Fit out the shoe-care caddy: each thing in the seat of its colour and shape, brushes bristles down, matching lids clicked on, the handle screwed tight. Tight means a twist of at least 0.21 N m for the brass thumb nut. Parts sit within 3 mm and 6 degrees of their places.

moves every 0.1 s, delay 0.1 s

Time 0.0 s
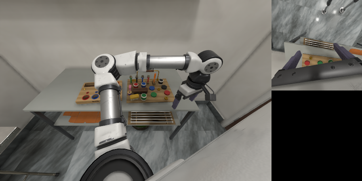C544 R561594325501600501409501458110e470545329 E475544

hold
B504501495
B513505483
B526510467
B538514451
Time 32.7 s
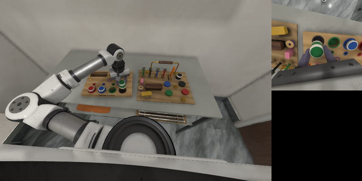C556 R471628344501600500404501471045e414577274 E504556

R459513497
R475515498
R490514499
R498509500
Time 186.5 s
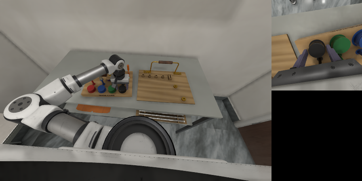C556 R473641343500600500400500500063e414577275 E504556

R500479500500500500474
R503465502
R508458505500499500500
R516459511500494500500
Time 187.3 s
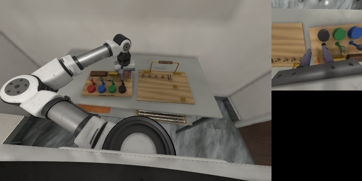C556 R484618350500600501402500482037e419564284 E504556

R534495521500480500500
R534495521500480500500
R534495521500480500500
R535495521500481500500
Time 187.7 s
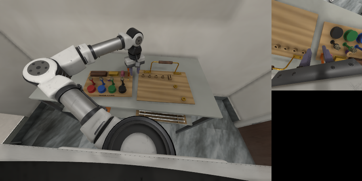C556 R498616359500600500410500456037e428560298 E504556

R534496521500481500500
R534496522500480500500
R534495522501480500500
R534495521501481500500
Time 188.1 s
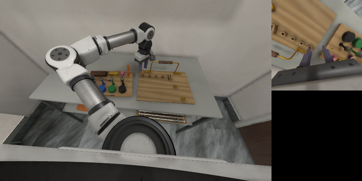C556 R512614367500600500426500433037e439557310 E504556

R534495521501481500500
R534495521500481499500
R534496521500481499500
R534496521501480500500
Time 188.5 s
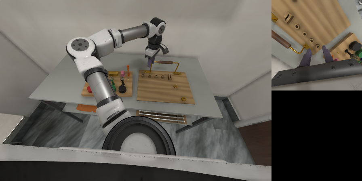C556 R526612376500600500447500415037e452555319 E504556

R535496521501480500500
R535496521501481500500
R534497522501481500500
R534498522501481500500
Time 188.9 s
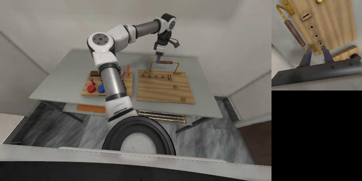C556 R540610385500600500472500404037e467555327 E504556

R534500521501482500500
R533503520501488500500
R530507519501494500500
R520512513
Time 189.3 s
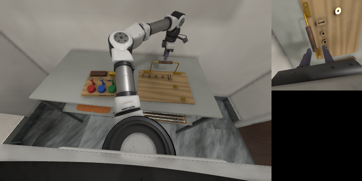C556 R553611393500600501493501400037e484556332 E504556

R509514506
R501509502
R500504500
hold
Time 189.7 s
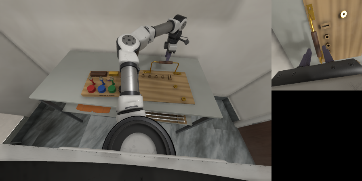C556 R557615396500600501493501400037e490559334 E504556

hold
hold
R500507500
R500514499499500499500
R500521499
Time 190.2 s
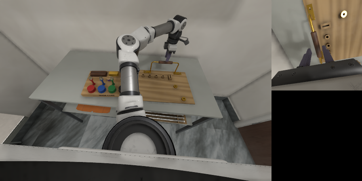C556 R557616396500600501493501400037e490560334 E504556

R500521500
R500519500
R500514500
R500507500
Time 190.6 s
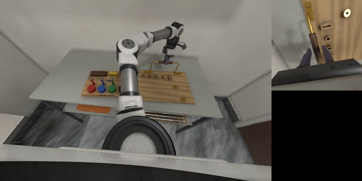C556 R557624395501600500493500400037e489564335 E504556

hold
hold
R500500500500500500478
hold
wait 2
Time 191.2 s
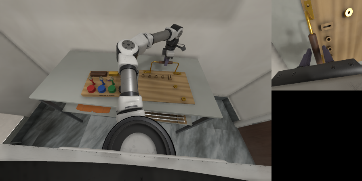C556 R557626395501600501493501400037e489565335 E504556

hold
hold
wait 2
R500491500
R500481500
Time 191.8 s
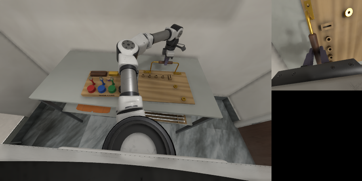C556 R557626395501600501493501400021e489565335 E504556

R499468500
R498460500
R494454499
R490451497
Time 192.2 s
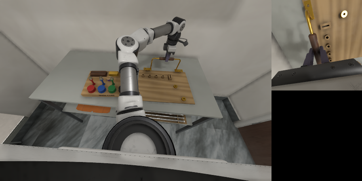C556 R557615395501600500493501400021e489560334 E504556

R482454496
R477460494
R471467493
R467473492
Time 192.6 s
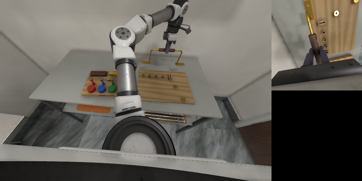C556 R550597394501600501493501400021e485551331 E504556

R460479491500499501500
R455485489
R450492487500498500500
R446497487
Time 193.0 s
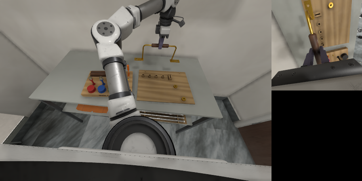C556 R535588390500600501494501400021e472545325 E504556

R444500487499499500500
R445501486499499500500
R445502486
R444502486500498500500
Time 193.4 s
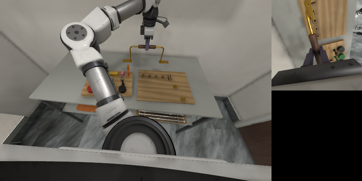C556 R513588384501600501496501400021e454544316 E504556

R444502487
R445502487
R445502486499499501500
R445503486
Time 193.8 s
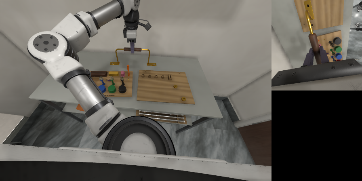C556 R490589379501600501498501400021e439546304 E504556

R445504487500498500500
R445507487e476504470
R446510487
R449515487
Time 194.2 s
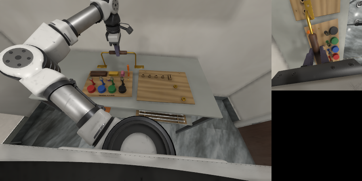C556 R468591373501600501500501400021e429548292 E504556

R456521489
R464526491
R475531493
R483533495
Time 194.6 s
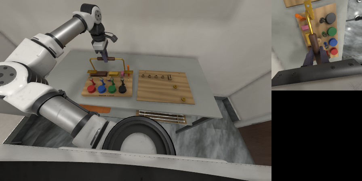C556 R449600368501600501500501400021e421553282 E504556

R491529498
R497520499
R500510500
R500503500
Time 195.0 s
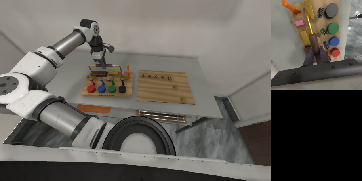C556 R444612367500600501500501400021e419559280 E504556

hold
R500500500
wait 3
R500500500
R500502500500499500500
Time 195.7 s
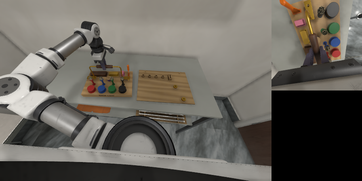C556 R444613367500600501500501400021e418560280 E504556

R500504500
R500505500
R500505500
R501505500
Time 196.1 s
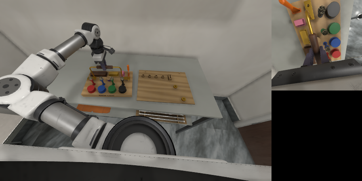C556 R444614367500600501501501400021e418560280 E504556

R501505500
R500506500
R500506500
R500505499
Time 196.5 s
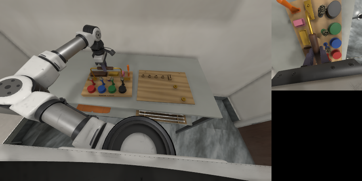C556 R444617367500600501501501400021e418561280 E504556

R500505499
hold
R500501500
hold
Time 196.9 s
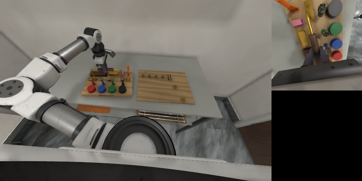C556 R444619367500600501501501400021e418562280 E504556

hold
R500500500500500500510
R500500500500500500509
hold
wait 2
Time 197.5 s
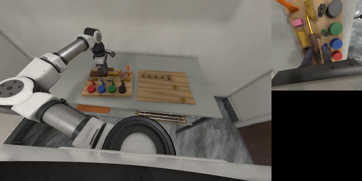C556 R445619367500600501501501400030e418563280 E504556

hold
hold
hold
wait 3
R500490500
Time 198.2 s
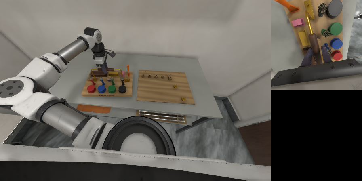C556 R445619367500600501501501400030e418562280 E504556

R500478500
R502465500
R507461500500500500513
R518471499
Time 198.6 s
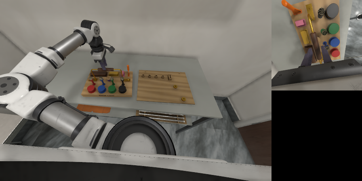C556 R445609367500600501501501400030e419559280 E504556

R530487497
R543502496499501500500
R552510495
R557514494500502500500
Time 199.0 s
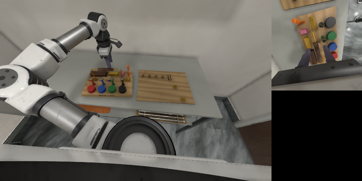C556 R459605366500600500500500400043e421554283 E504556

R558515494
R558514494
R557514494500501499500
R557514494500502500500
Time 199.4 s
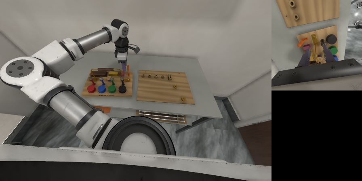C556 R482611364500600501499501400043e425554291 E504556

R557514495500502500500
R557513495500502500500
R556514494
R557514494500501499500
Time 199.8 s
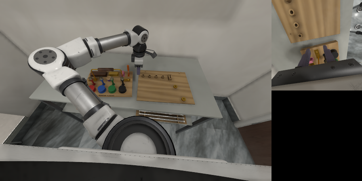C556 R505616362500600501496501400043e434555303 E504556

R557514495500501499500
R557514495500502500500
R557513495500502500500
R557513494
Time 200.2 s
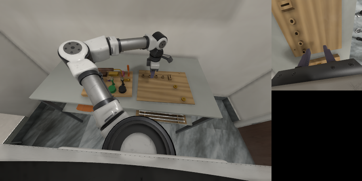C556 R529622360500600500494500400043e447556316 E504556

R557513494500501499500
R557514495501502500500
R557514495
R556515495
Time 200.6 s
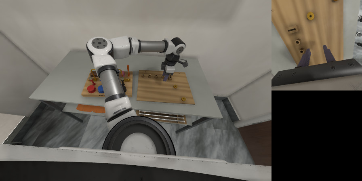C556 R552628358500600501492501400043e465559327 E504556

R554517495
R547523496
R538528497
R522527498
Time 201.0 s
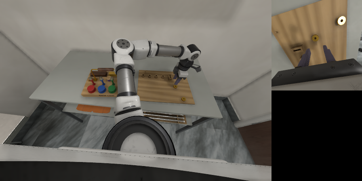C556 R573636356500600501492501400043e484563334 E504556

R509520499
R501511500
R500504500
R500501500
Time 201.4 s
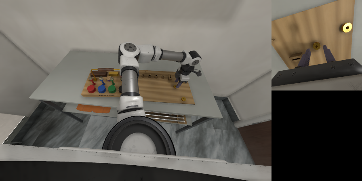C556 R577643356500600501492501400043e490568336 E504556

hold
hold
R500508500
R500516500499501499500
R500518500
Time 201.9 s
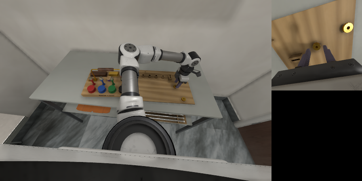C556 R577645356500600501492501400043e490568336 E504556

R500514500
R501508499
hold
hold
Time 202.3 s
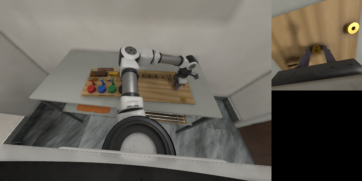C556 R577650356501600500491500400043e490572336 E504556

hold
R500500500500500500477
hold
hold
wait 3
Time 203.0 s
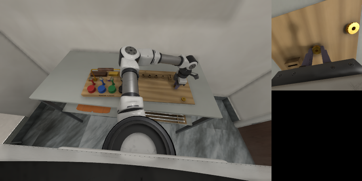C556 R577650356501600500491500400026e490572336 E504556

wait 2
R497490501
R491481502500499500500
R474477504500497500500
R457480505500493500500
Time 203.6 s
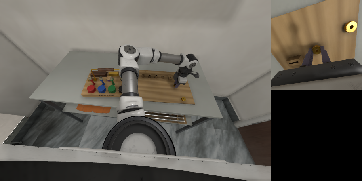C556 R576647356501600500491500400026e489570336 E504556

R445485507500488500500
R442489507500484500500
R441492508500482501500
R440492508500481501500
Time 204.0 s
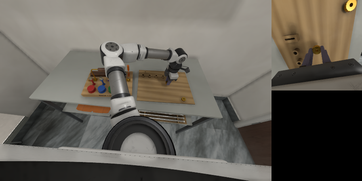C556 R556640358501600501506501400026e470564331 E504556

R440492508500481500500
R440492508500481500500
R441492508499481500500
R441492508499481500500
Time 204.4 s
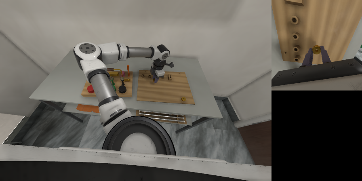C556 R531637361501600502532501405026e451560320 E504556

R441492508500481500500
R441492508500481501500
R441492508500484501500
R442494508500488501500
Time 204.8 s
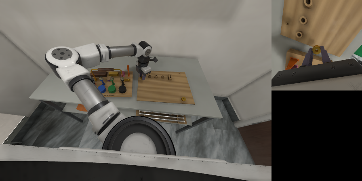C556 R507634364501600501556500417026e437557308 E504556

R448498507500493500500
R456503506
R473509504
R488512502
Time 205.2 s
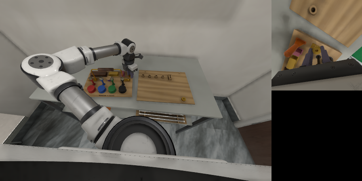C556 R486633367501600501566500425026e429557298 E504556

R497509501
R499504500
hold
hold
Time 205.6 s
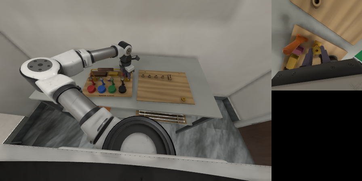C556 R482636368500600501566501425026e428559297 E504556

hold
R501503500
R501506500
R501507500501500500500
R500506500
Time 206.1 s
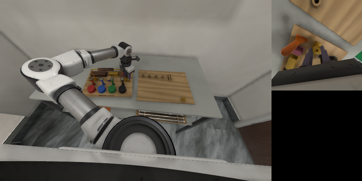C556 R483637368500600501566501425026e428560297 E504556

R500506500
R500505500
R500505500
R500505500
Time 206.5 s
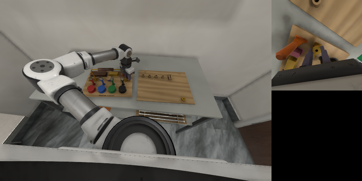C556 R483640368500600502566501425026e428561297 E504556

hold
hold
R500502500499509500500
R500502500500516500500
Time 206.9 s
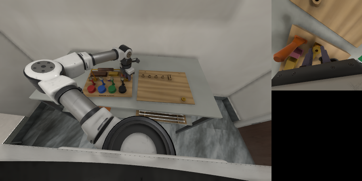C556 R483641368500600502566501425026e428561297 E504556

R500502500500513500500
hold
hold
R500500500
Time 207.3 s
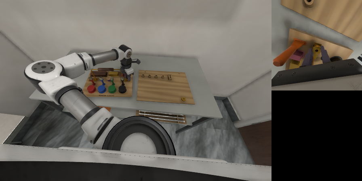C556 R482641368501600502554501416026e427562297 E504556

hold
hold
hold
R500500500500500500510
R500500500500500500508
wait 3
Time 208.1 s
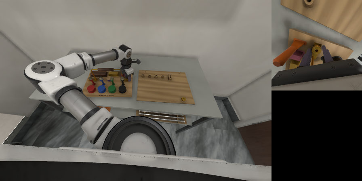C556 R482641368501600502554501416034e427562297 E504556

R500501500503500503500
R500501500506499507500
R500501500508498510500
R500500500508497510500
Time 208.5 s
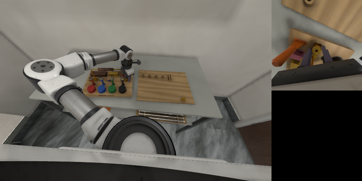C556 R482641368496600506554507416034e428560297 E504556

R500500500506493506500
R500500500504488501487
R499500500
R500499500500499500500
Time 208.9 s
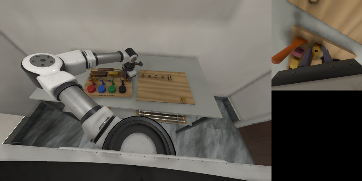C556 R482641368486598513561519423034e430556298 E504556

R500499500497519502500
R500500500495538505500
R500500500493550506500
R500500499493554507500
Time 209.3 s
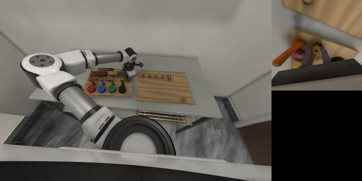C556 R482641368487598513542518411028e430556298 E504556

R500500499493554507500
R500500499493554507500
R500500499492554507500
R500501499492553507510
